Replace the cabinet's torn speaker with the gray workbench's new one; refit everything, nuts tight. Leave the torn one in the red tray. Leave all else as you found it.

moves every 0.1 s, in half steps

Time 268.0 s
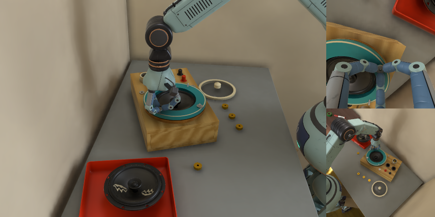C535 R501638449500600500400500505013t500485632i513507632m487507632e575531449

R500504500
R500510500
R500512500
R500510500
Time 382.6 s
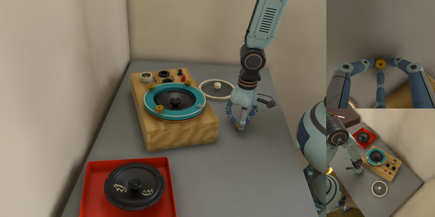C535 R571664464500600500406500465033t500476647i521512646m479512646e592517459

R500526500
R502516500
hold
R500500500
hold
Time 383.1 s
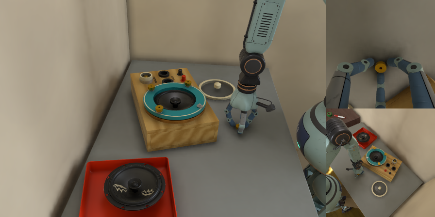C535 R571667464500600500406500465033t500476647i521512646m479512646e589519460

Rt500505500i496498500m504498500
R500500500500498500500
Rt500505500i496498500m504498500
Rt500505500i496497500m504497500
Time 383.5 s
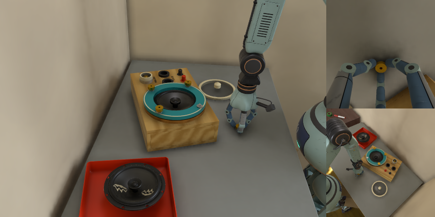C535 R571667464500600500407500464024t500481647i517510647m483510647e589519460

Rt500505500i496497500m504497500
R500500500500498500500t500501500i498499500m504497500
Rt500503498i496498498m503498498
Rt500507497i492495496m508496496
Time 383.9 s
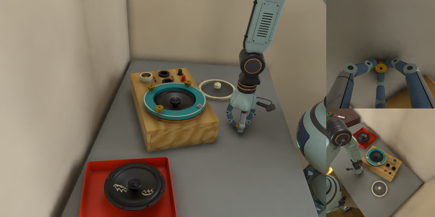C535 R571667464500600500407500463020t500482647i516510647m484509647e589519460

R500498500500498500500t500511495i488492493m512494493
R500484500500492500500i488492493m512493493
R500466500500480500500
R498446500500456500500i488493494m511493494
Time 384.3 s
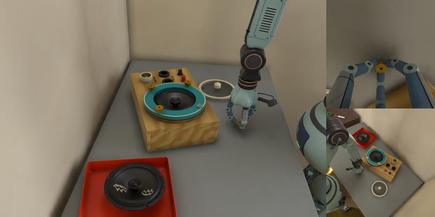C535 R571661464500600500412500452019t500483646i516509646m485509646e592516459

R494434500500432500500i488494494
R488428498500420500500
R482428496500418498500
R474432495500416498500
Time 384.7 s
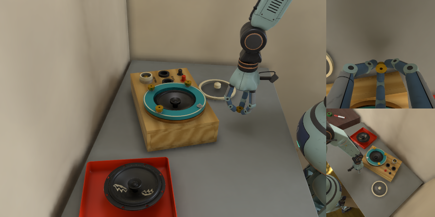C535 R568645463500600500455500411019t500483646i515509646m485508646e607507456

R466438493500418500500
R460438491500416500500
R456440491500416500500
R450448489500416500500
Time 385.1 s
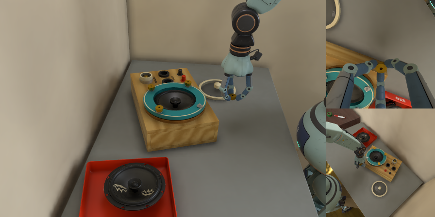C535 R559632462500600500517500401019t500483646i515509646m485508646e614504453

R442458488500416500500
R436472488500418500500
R432486486500420500500
R430496486500420500500
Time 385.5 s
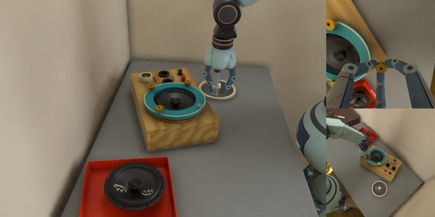C535 R545626459500600500572500430019t500483646i515509646m485508646e610506452

R432500486500422500500
R446502487498438500500
R462502491498456502500
R482502496500478502500
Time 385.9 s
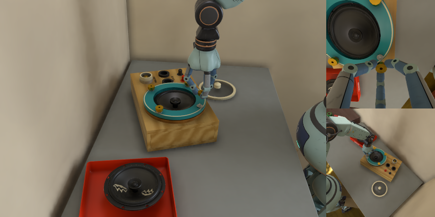C535 R534627456500600500594500466019t500483646i515509646m485508646e601510452

hold
hold
hold
hold
R500512500500496500500
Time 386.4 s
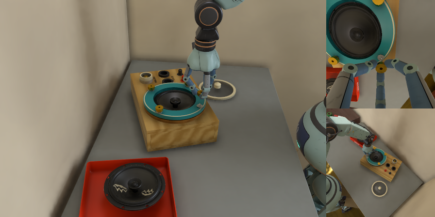C535 R534627456500600500594500466019t500483646i515509646m485508646e601510452

R498524500500492500500
R498530500500490500500i488493494m512495494
R500530500500492500500
R500520500
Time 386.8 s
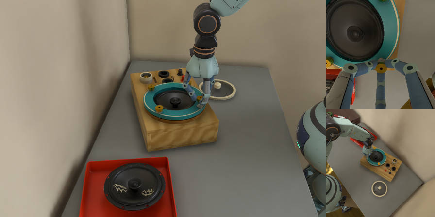C535 R534633456500600500596500472019t500484646i516509646m485509646e597512452

R500510500
R500506500
R500506500
R500504500
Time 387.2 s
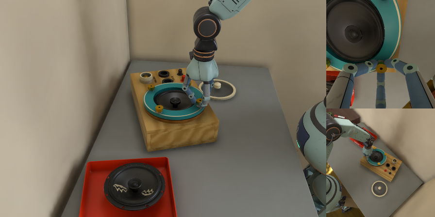C535 R533635456500600500596500473019t500484646i516509646m485509646e596513452

hold
hold
R500500500500504500500m511493495
R500502500500512500500
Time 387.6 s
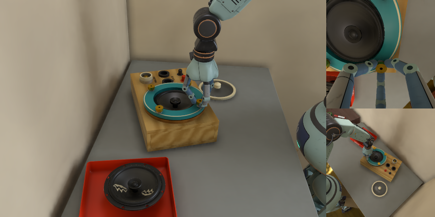C535 R534635456500600500596500471019t500484646i516509646m485509646e596513452

R500504500500524500500
R500504500500540500500
R502502500500570500500
R502502500500598500500
